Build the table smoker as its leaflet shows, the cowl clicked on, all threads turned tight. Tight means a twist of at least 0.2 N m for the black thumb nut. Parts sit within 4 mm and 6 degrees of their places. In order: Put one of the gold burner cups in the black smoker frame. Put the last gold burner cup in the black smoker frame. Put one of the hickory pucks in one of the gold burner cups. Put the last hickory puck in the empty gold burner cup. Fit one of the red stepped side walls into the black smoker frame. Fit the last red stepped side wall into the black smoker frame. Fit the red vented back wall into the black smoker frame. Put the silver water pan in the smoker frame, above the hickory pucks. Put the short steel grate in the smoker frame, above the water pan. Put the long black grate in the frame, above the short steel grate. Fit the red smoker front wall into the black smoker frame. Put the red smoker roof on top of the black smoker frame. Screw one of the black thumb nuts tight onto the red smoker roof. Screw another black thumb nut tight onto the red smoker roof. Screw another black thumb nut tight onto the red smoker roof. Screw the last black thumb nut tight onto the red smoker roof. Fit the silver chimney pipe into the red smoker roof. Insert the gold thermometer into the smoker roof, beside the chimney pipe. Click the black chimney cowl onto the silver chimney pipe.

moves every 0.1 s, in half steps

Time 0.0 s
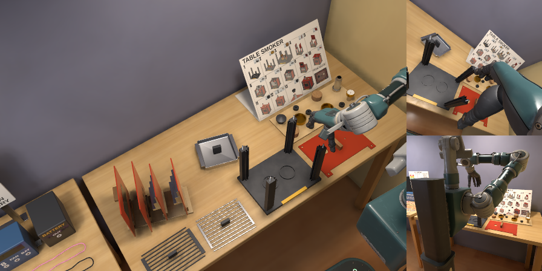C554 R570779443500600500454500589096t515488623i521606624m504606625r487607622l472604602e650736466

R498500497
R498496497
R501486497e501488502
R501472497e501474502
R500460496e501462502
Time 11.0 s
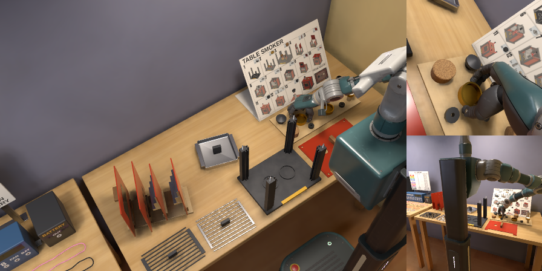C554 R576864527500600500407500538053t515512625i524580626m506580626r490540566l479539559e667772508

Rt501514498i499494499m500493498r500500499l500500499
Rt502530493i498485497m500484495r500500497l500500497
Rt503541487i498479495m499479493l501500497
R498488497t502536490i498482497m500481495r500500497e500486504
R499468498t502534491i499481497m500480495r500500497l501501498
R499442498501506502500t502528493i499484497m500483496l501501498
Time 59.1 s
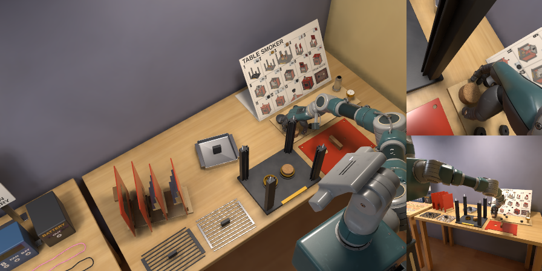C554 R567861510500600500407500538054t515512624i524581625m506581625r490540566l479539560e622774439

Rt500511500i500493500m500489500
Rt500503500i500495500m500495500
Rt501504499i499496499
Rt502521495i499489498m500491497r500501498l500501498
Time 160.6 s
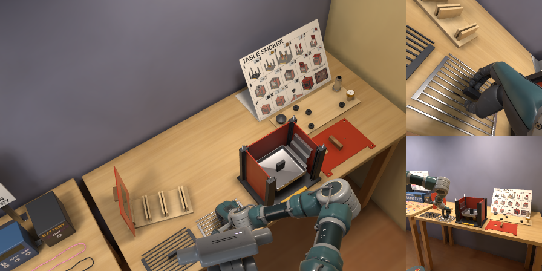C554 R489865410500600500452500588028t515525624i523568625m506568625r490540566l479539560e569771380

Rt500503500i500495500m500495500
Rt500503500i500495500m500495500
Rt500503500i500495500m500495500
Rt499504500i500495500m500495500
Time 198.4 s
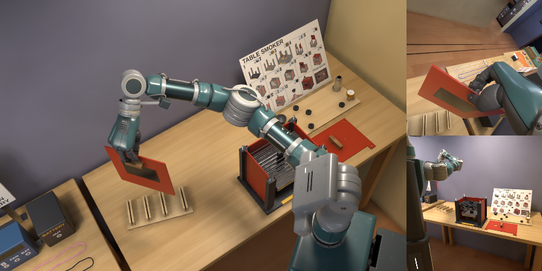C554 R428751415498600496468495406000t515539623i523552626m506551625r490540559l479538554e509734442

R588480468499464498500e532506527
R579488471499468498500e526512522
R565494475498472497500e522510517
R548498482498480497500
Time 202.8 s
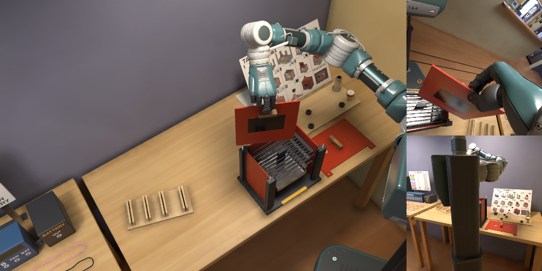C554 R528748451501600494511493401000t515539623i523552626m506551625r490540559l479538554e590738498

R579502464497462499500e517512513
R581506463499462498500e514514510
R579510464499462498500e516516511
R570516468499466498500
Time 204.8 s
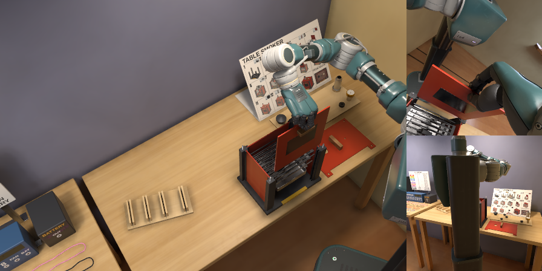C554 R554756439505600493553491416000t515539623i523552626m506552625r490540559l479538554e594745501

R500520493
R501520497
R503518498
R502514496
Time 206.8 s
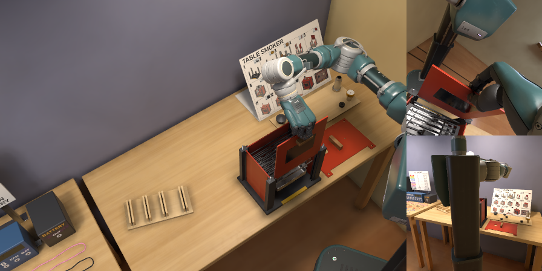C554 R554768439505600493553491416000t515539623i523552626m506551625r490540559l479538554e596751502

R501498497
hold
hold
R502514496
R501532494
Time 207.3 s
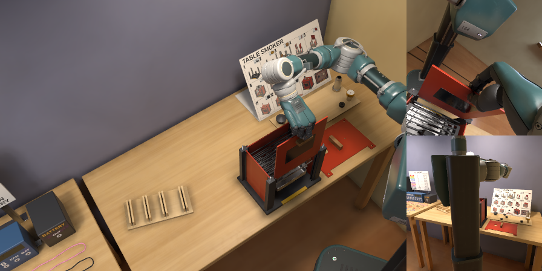C554 R554769439505600493553491416000t515539623i523552626m506552625r490540559l479538554e596751502

R501552497
R501564497
R502574496e515528505
R502576496
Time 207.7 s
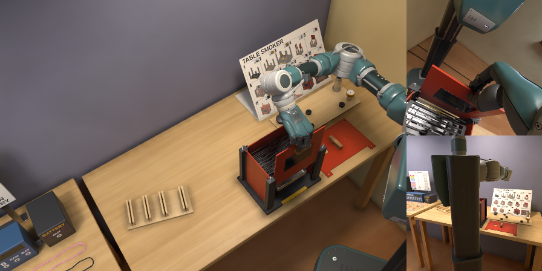C554 R554782439506600493553491416000t515539623i523551626m506552625r490540559l479538554e599757503

R501576497
R501576497
R501576497
R501576497
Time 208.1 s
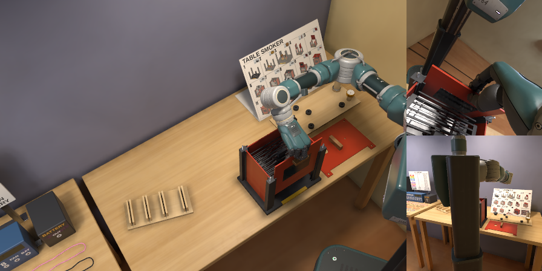C554 R554799439506600493553491416000t515539623i523552626m506552625r490540559l479538554e601765503

R501572497e507528496
R501564497e508522497
R500548496e505518497
R500536496e503514498
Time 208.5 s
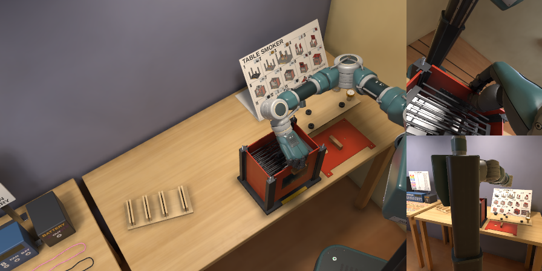C554 R554813439506600493553491416000t515539623i523552626m506552625r490540559l479538554e602770502

R500522496
R501512497
R500504496
hold
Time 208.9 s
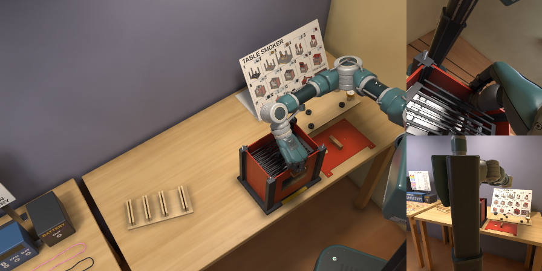C554 R554817439506600493553491416000t515539623i523552626m506552625r490540559l479538554e603772502

hold
Rt502520492i497489495m499490495
Rt501500500i500499500m500499500
R500496496t500499500i500501500m500501500
Rt500499500i500501500m501502500
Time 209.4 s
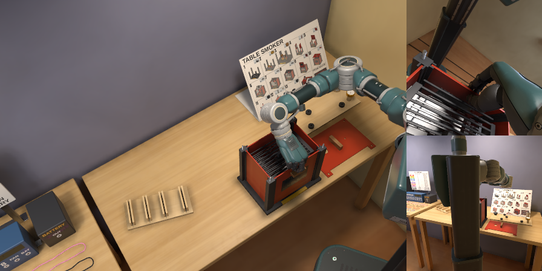C554 R553816439505600493553491416002t516536624i523553626m506553626r490540559l479538554e603772502

R501496497t500499499i500502499m500502499
Rt500498499i500503499m500502499
R503496498t499492500i501512500m500509500r500500502l500500501
R503492498t499487501i500515500m500514501r500500504l500500502
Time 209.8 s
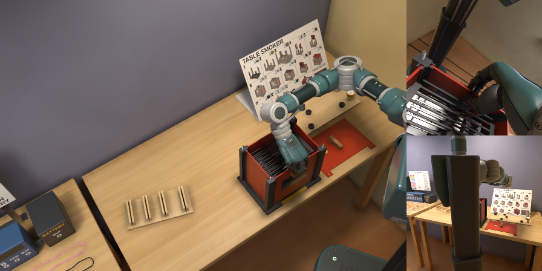C554 R553816439505600493553491416013t515532624i524560625m506559625r490540560l479538554e603771502

R503480498t500486501i500515500m500516501l500501504
R502464499t500492501r500500502
R505448511500508500500m501505500r500500502l500500502
R510440527501518502500r500500502l500500501
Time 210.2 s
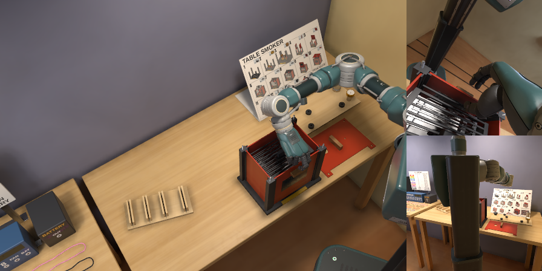C554 R554808441505600493550491414036t515521625i523572625m506572626r490540563l479538558e603769503

R520456546501522502500l500500501
R524476556503522501500r500500502
R519492549502518499500l500501501
R513498532502514499500e542486514
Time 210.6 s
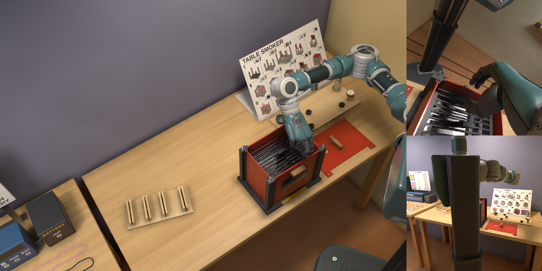C554 R558803452503600493537492407036t515521625i523572625m507572626r490540565l479539559e615765508

R507500515
hold
hold
R501500497501500502500 B500500499
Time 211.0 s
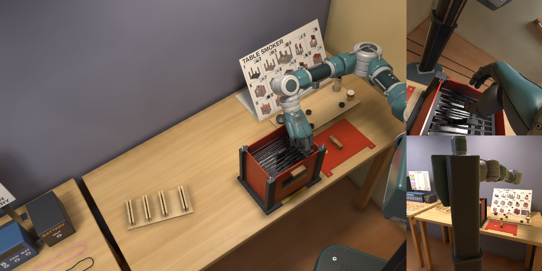C554 R559803453503600493535493407036t515521625i523572625m507572626r490540566l478539559e618764509

R501500497 B502502493
B504504481
B507507466
B510509452
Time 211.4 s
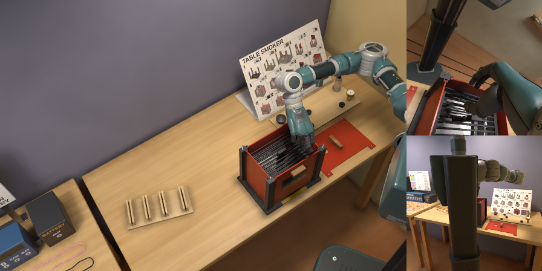C554 R561803457502600494528493404036t515521625i523572625m507572626r490540566l478539559e622764508

B513511441
B515512433
B517514427
B517514423
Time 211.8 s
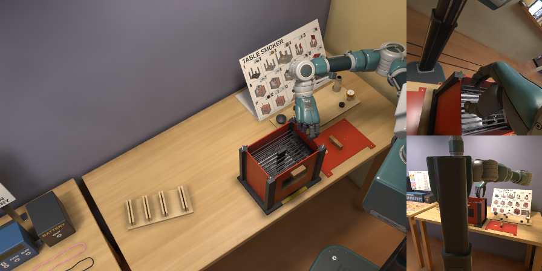C554 R569803468501600493509493401036t515521625i523572625m507572626r490540566l478539559e638764506

B517514422
B517513425
B516513430
B514512437
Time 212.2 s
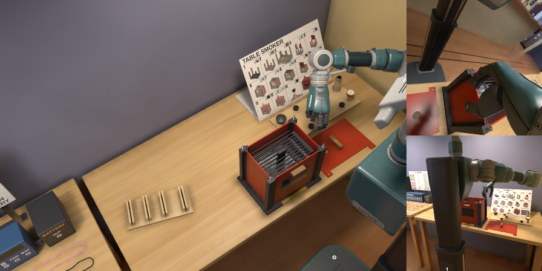C554 R580803477500600493488493401036t515521625i523572625m507572626r490540566l478539559e656764500

B511510447
B509507459
B506505473
B502502487
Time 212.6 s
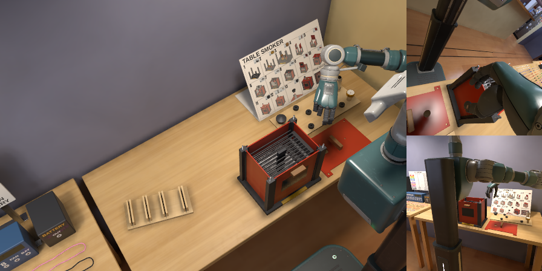C554 R586803481499600493477493403036t515521625i523572625m507572626r490540566l478539559e666764495

hold
hold
hold
hold
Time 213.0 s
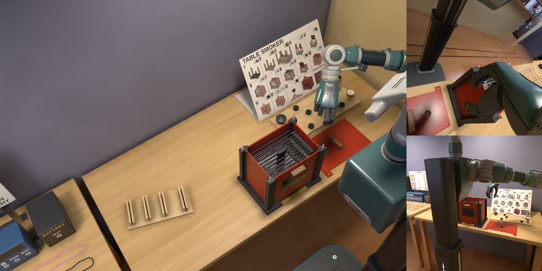C554 R586803481499600493477493403036t515521625i523572625m507572626r490540566l478539559e667764494

R511502507500506500500
R527504516502512499500
R544514524502520499500
R552526529503524501500
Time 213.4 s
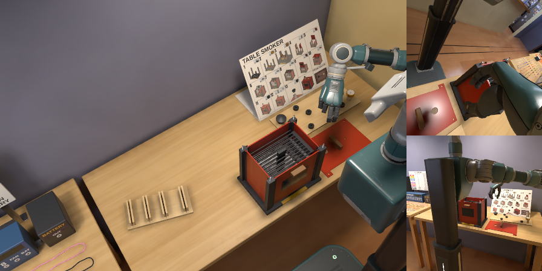C554 R593805485499600494467494406036t515521625i523572625m507572626r490540566l478539559e673763492

R554546532503530501500
R551564532503534498500
R540580526503536498500
R532588520503536498500
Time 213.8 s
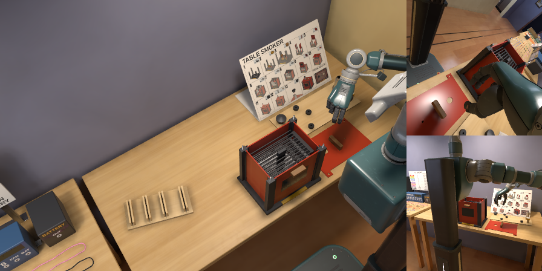C554 R603820492498600496445496417036t515521625i523572625m507572626r490540566l478539559e685763484

R522592512503534498500
R517592508503534498500e521504482
R510594505503534498500
R507590503503534501500
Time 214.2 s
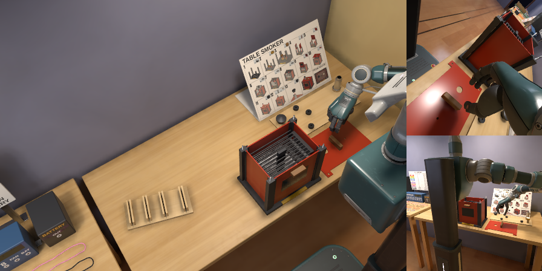C554 R606839494500600498426499433036t515521625i523572625m507572626r490540566l478539559e689765480

R504580500503530501500
R503564498502526499500
R501548497502518499500
R498532497502512499500
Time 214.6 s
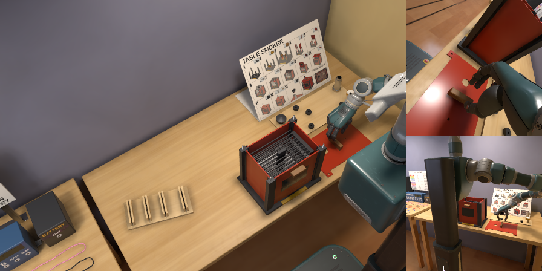C554 R607852494500600499416500446036t515521625i523572625m507572626r490540566l478539559e690768479

R499516498
hold
hold
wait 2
R501512494
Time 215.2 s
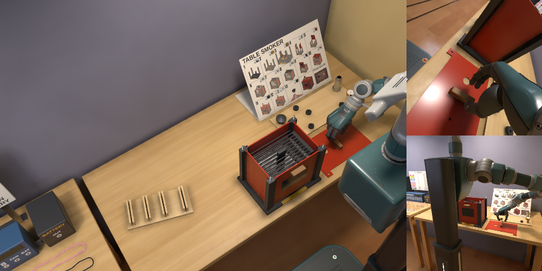C554 R607854495500600500415500447036t515521625i523572625m507572626r490540566l478539559e690769479

R503526493
R503538493
R500542496
R500538496
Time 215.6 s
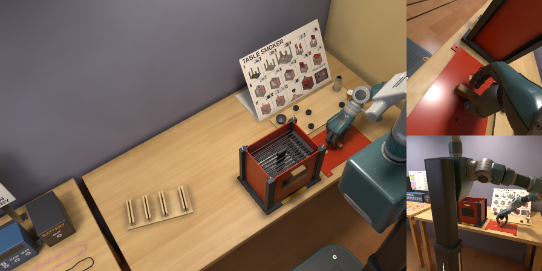C554 R608862494500600499415500447036t515521625i523572625m507572626r490540566l478539559e688772479

R498526497
R501512497
R501504497
hold
hold
